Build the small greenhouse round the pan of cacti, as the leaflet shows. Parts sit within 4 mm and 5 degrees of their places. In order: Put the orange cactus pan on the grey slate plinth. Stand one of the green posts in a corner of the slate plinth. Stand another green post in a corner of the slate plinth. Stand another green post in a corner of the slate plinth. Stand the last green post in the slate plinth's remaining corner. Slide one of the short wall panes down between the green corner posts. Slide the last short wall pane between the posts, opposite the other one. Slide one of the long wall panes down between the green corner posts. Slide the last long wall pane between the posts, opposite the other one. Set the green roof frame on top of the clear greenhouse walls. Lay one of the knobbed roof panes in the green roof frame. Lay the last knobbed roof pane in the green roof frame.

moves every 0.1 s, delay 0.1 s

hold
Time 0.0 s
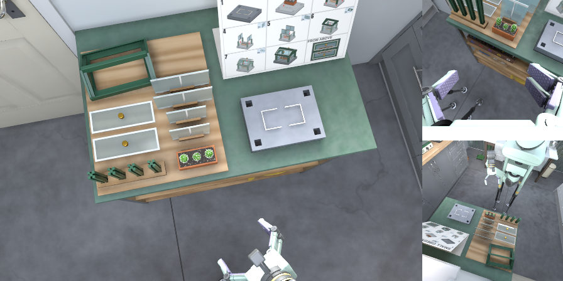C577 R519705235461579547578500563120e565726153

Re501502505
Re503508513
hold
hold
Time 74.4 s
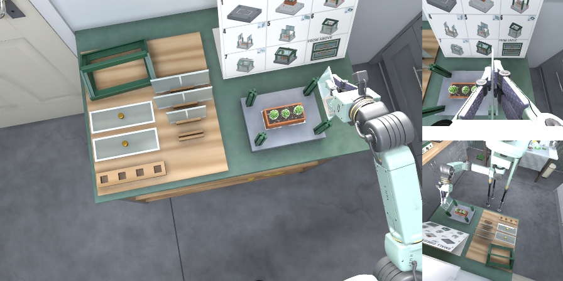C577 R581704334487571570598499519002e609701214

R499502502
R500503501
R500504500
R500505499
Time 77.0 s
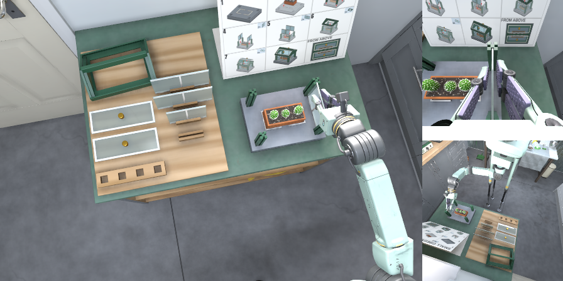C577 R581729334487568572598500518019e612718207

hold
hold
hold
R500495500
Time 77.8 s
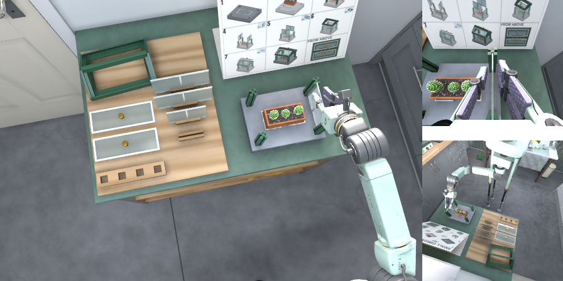C577 R581724334487568573598500518020e611715208

R487477499500494500500
R478488499500490500500
R469497498500486500500
R465501498500483500500
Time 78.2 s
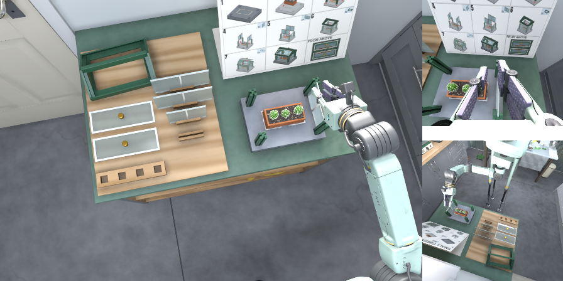C577 R575713333480568571596500527020e610710211

R463502498500482500500
R462502498500482500500
R463502497500482500500
R462502497500482500500
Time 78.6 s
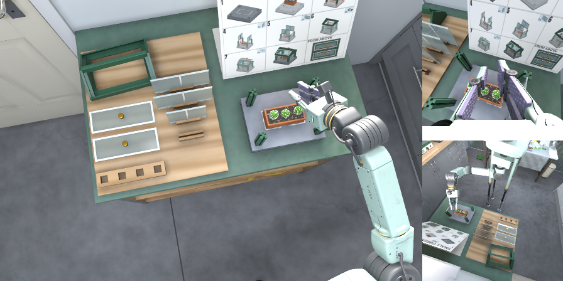C577 R559714333463568563586500551020e608712217

R463502497500483500500
R463501497500482500500
R463501497499482500500
R463502497499483501500
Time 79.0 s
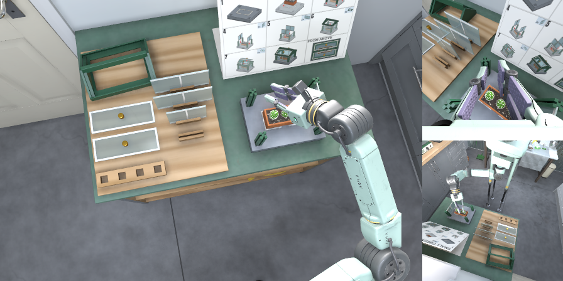C577 R543715331447568551569499572020e604715225

R463502497500483501500
R463502497500482500500
R463502497500482500500
R463502497500482500500
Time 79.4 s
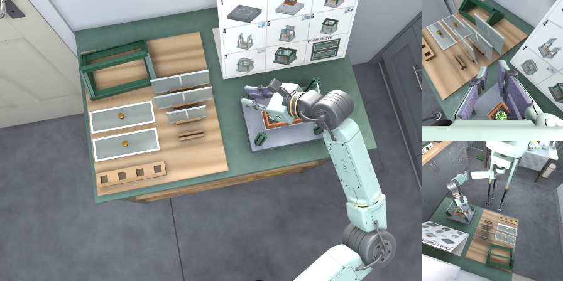C577 R526715330435568534547500588020e597716235

R463501497500483500500
R463501497500482500500
R463502497500482500500
R464502497500483500500
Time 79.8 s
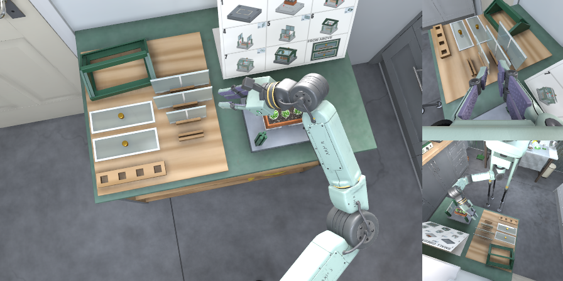C577 R510716329428568516521500598020e588715246

R464501496500483500500
R465501497500484500500
R466502497500484500500
R475506498500488500500
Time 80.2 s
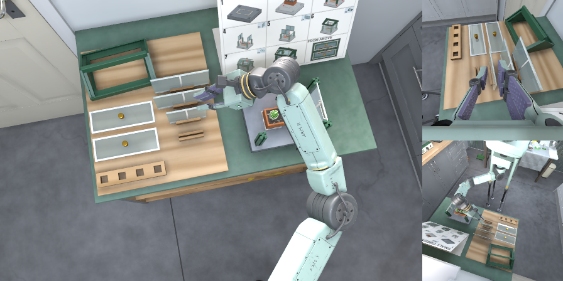C577 R494717328427568496495500600020e575713257

R483509499500492500500
R493511499
R498511499
R500507500
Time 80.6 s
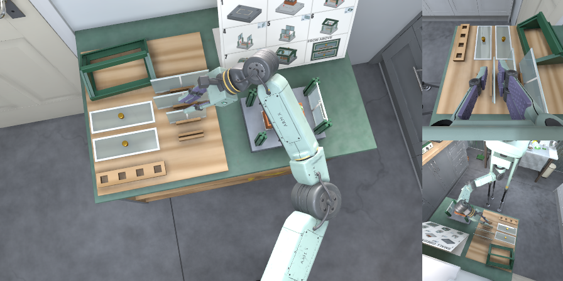C577 R486720327428568486482501598020e567714261

hold
hold
hold
R498503500500500500504
R494506499
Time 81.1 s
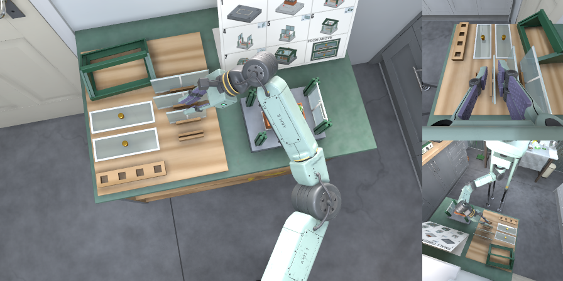C577 R486722327428568487482500598020e568715261

R490513498
R488518497
R491522498
R495523499
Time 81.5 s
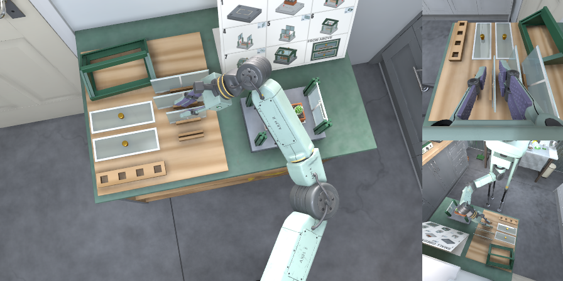C577 R482727326428568487482500598024e567718261

R498517500
R499511500
R500505500
hold
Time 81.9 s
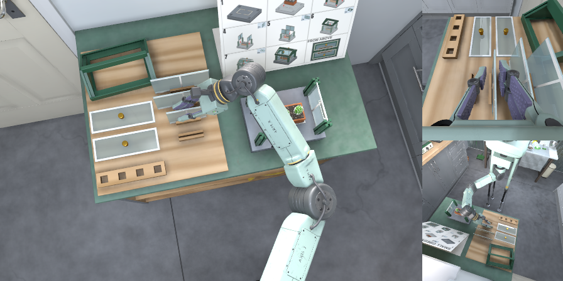C577 R480735326428568486482501598024e567723260

hold
hold
R500499500500500500476
hold
R500500500
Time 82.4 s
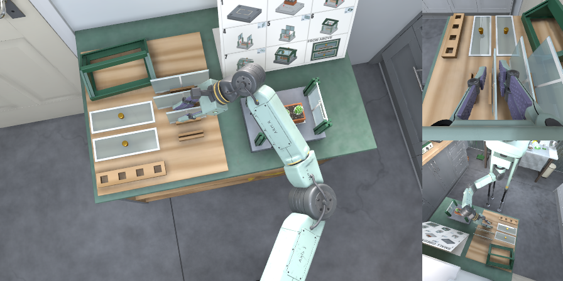C577 R480735326428568487482500598023e567723260

hold
hold
hold
hold
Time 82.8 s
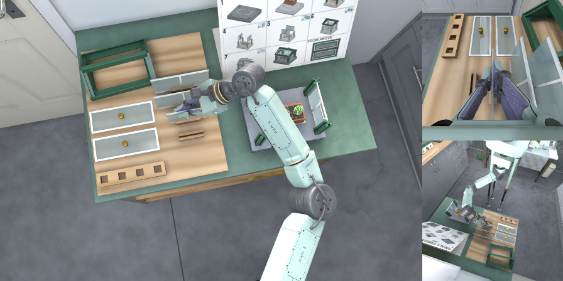C577 R480735326428568487482500598002e567723260

hold
R500497500
R500491500
R501486500
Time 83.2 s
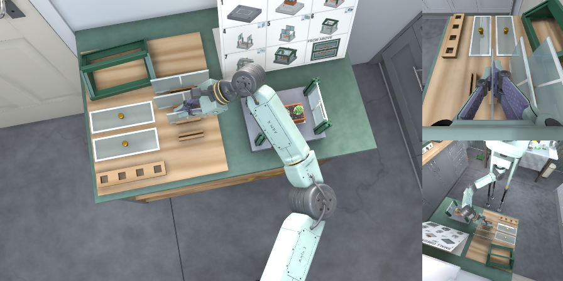C577 R480735326428568487482501598002e567723260

R501485500500501500500
R505485500500505500500
R511486500500510500500
R517485500500514500500
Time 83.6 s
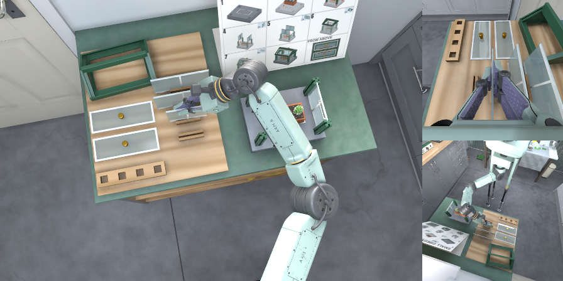C577 R481729326428568489485501599002e568719260

R520484500500516499500
R521484500500517499500
R521484500499518500500
R521485500499518500500
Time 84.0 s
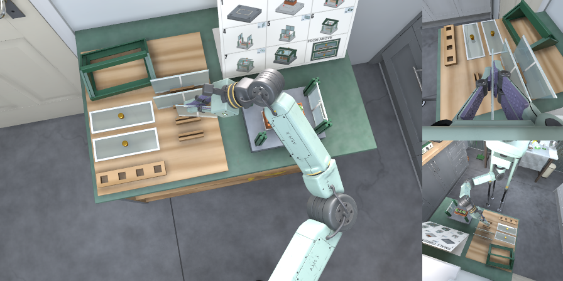C577 R490722326428569507510500600002e579717253

R522485501500518500500
R522485500500518500500
R522485500500518499500
R522486500500518499500
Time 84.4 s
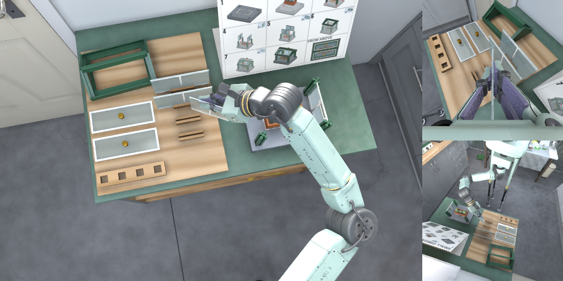C577 R499715326432569526537501593002e589713245

R522487500499518500500
R522486500499518500500e512487485
R522486500500518499500
R521488500500518499500
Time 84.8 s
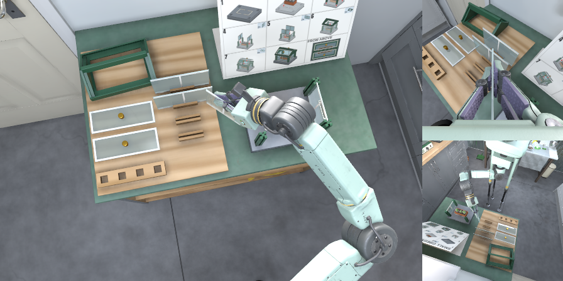C577 R509709326443570543561501579002e596707237

R522488500500519500500
R523489500499519500500
R523489500499518499500
R521491499500518499500
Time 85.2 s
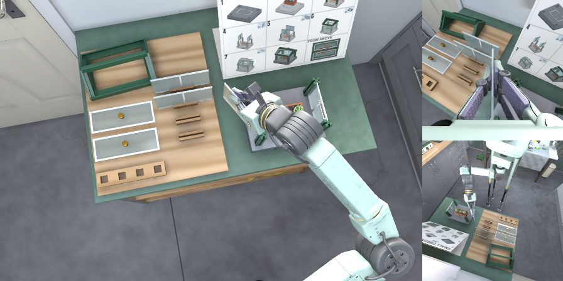C577 R519704326458570557581501559002e600699230

R522492499500518499500
R522495500500518499500
R522498500500518499500
R517502499500515500500
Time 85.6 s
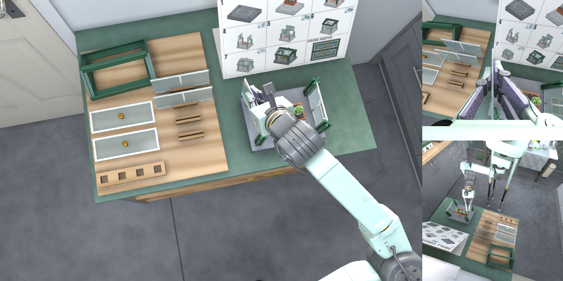C577 R529700326476571566594500535002e601690224

R512506499499510500500
R507507500499505500500
hold
hold
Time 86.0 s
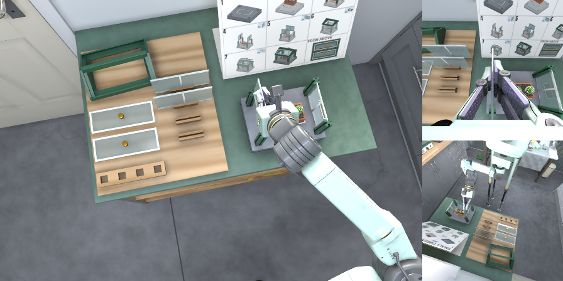C577 R534702325487571569598500519002e602687222

hold
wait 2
R500501500
R500503501
R500504501
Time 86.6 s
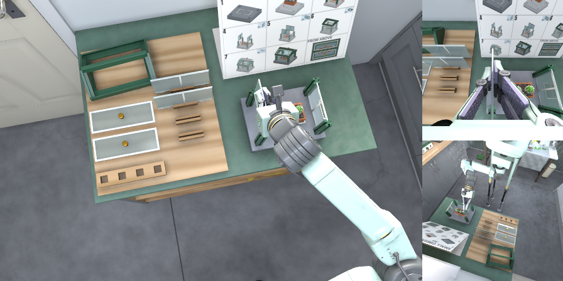C577 R534703325487571569598500519002e602687221

R499504501
R499503501
R499502502
R500503501
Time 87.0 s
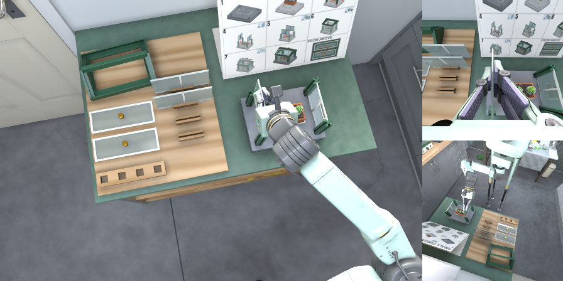C577 R534704326487571569598500519002e602688222

R500504500
R500505500
R500504500
R500502500
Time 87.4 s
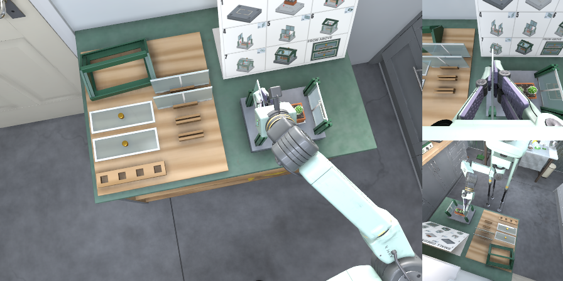C577 R534706326487571569598500519002e602689222

hold
hold
R501504498502500500500
R501509497503501500500
R501518497503501501500
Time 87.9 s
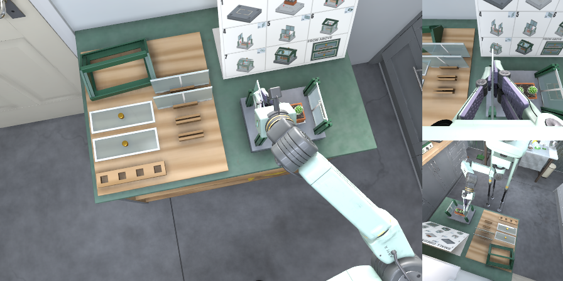C577 R534707326487571570598500519002e603690221

R500525498502500501500
R500530499
R500532499
R500530499
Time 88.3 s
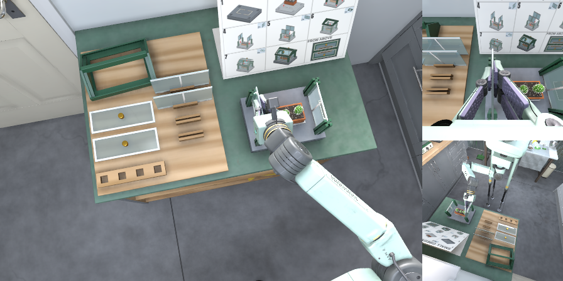C577 R534717325487568572598500518002e605696219

R500525500
R500518500
R500511500
hold
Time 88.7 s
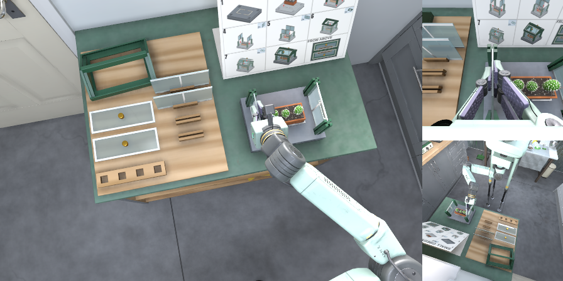C577 R534728325487568572598500518002e607702219

hold
R500501500
hold
R500501500500500500514
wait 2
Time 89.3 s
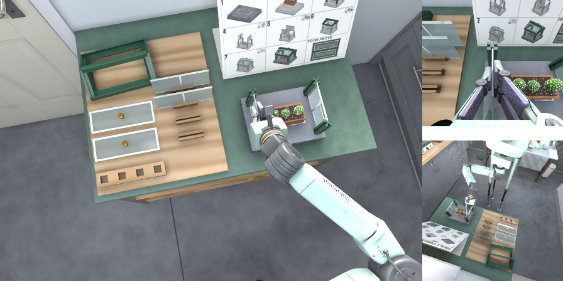C577 R534729325487568572598500518004e607702219

hold
hold
R500500500
hold
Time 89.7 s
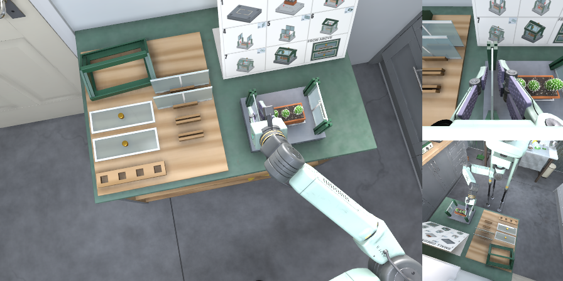C577 R534730325487568572598500518020e607702219

hold
R500494500
R500486500
R500474500
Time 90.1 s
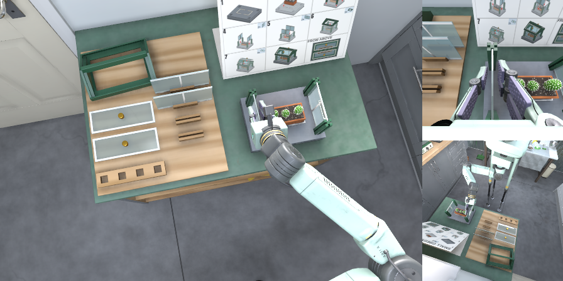C577 R534728325487568572598500518020e607702219

R499467500500499500500
R496469498500495500500
R493479495500490500500
R491491493501486500500
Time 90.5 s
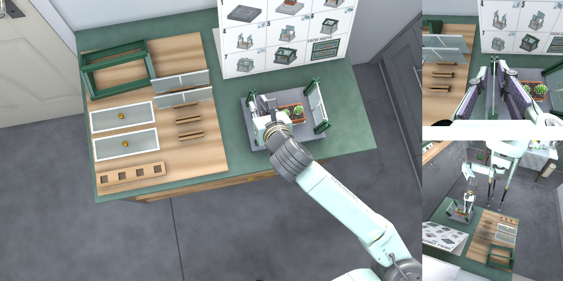C577 R533715324483568571597500523020e606696219

R489499492501483500500
R488503491500482500500
R487503491500481501500
R487503491500481501500
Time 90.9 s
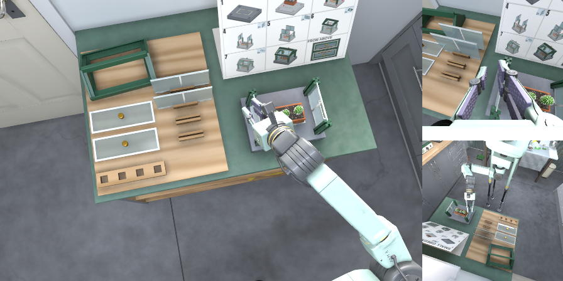C577 R528715320465568565588500547020e607701218

R488503491500482500500
R488503491500481500500
R488503491500481500500
R487503491500482501500
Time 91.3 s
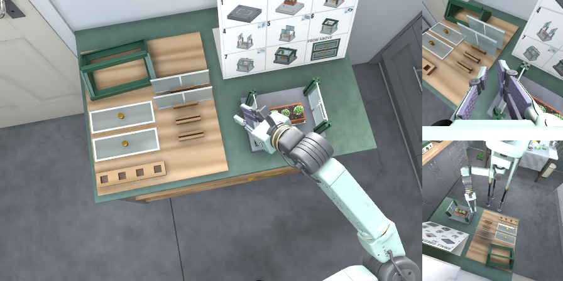C577 R523716317448567553571500570020e607709219

R487502490501482501500
R488503490500481500500
R488503491500481500500
R488503491500482500500
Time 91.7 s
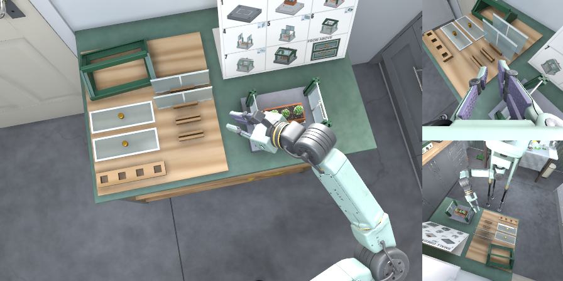C577 R517717312435567536549500587020e605716224

R487502490500481500500
R488502490500482501500
R488503490500482501500
R489503491500482500500
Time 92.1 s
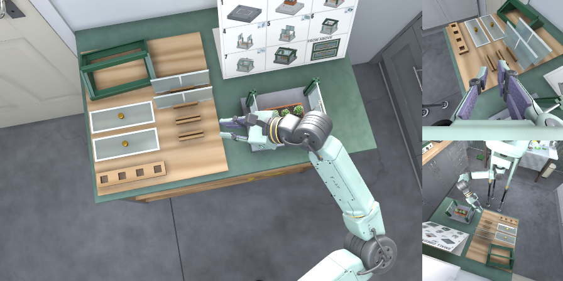C577 R512718308427566517522500597020e601720230

R488503490500481500500
R488503490500481500500
R489502490500482500500
R491502493499486500500
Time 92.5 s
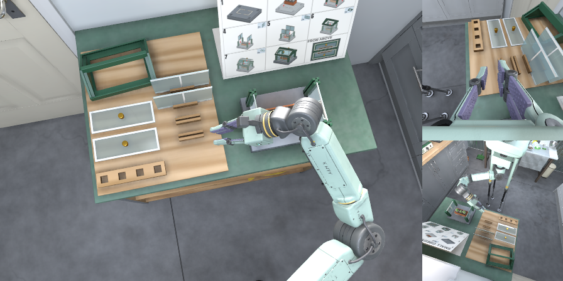C577 R507719304425566496494500600020e595721238

R494502495499491500500
R497501497500495501500
hold
hold
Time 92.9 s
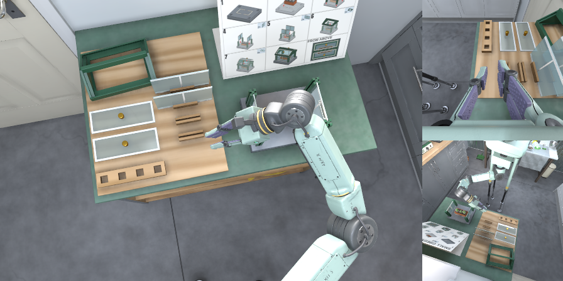C577 R504720302425565486482500598020e592722242

B501501500
B508503500
B520507500
B533512500
B545517499
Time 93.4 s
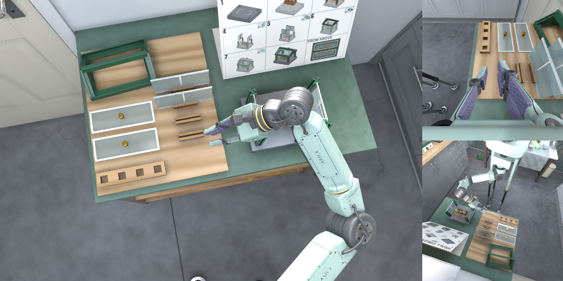C577 R503719305425565486482500598020e590722245

B552519499
B553519499
B551518499
B544516499
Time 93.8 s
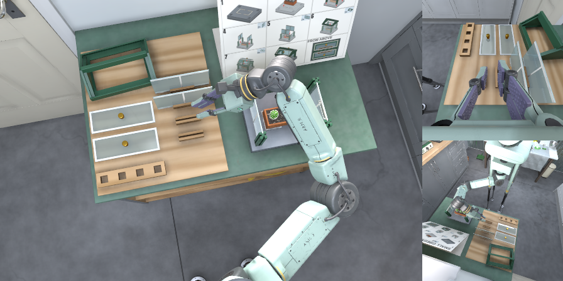C577 R494720327425565486482500598020e581722266

B534513500
B522508500
hold
hold
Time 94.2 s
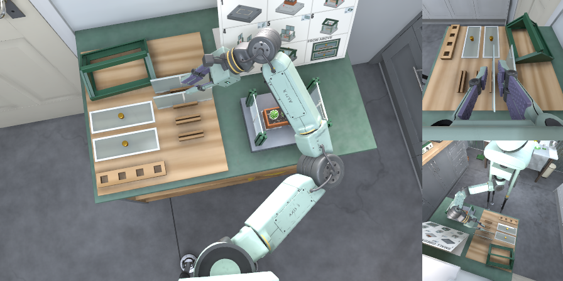C577 R487720342425565486482500598020e574722282

hold
hold
hold
hold
